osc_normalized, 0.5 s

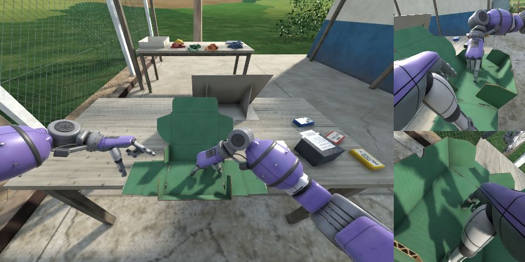R 454 -37 793, 0 1 -100, -1 100 1, 70, tips 15 -12 123, 15 103 125, 6 44 74, -10 40 66. L 439 204 893, -29 -47 -83, -55 79 -25, 71, tips 15 12 123, 15 -104 124, 6 -44 75, -10 -41 66. Base. Head 0 43. Camera 177 0 1291, 73 0 -68, 0 -100 0

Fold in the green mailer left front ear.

[0.000, 0.000, 0.000, 0.000, 0.000, 0.000, -0.16, 0.000, 0.000, 0.000, 0.000, 0.000, 0.000, 0.000, 0.000, 0.000, 0.000, 0.000, 0.000, 0.090, -0.114, 0.018, -0.309, 0.347, 0.339, -0.48, 0.000, 0.000, 0.000, 0.000, 0.000, 0.000, 0.000, 0.000, 0.000, 0.000, 0.000, 0.000, 0.000, 0.000, 0.000, 0.000, 0.000]
